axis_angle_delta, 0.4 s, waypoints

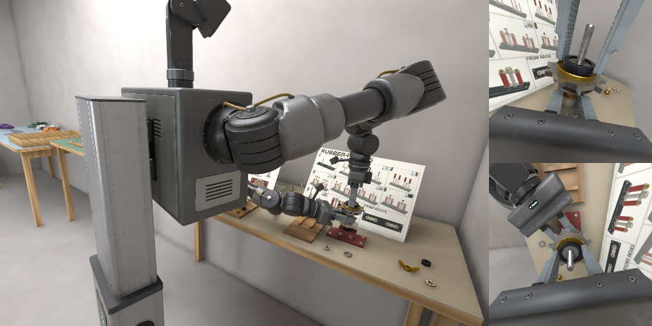R 576 -242 147, 0 0 -100, 93 36 0, 42. L 577 -243 82, 69 -71 -17, -72 -70 0, 24. Base. Camera -235 -571 488, 64 72 -27, 76 -65 5

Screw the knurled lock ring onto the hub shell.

right position: 0.0 0.0 -0.1; rotation: 0.00 0.00 -1.00 51.0; gripper: 3.1
left position: 0.0 -0.1 0.0; rotation: 0.96 -0.22 -0.15 0.1; gripper: 1.2
base: 0.0 0.0 0.0
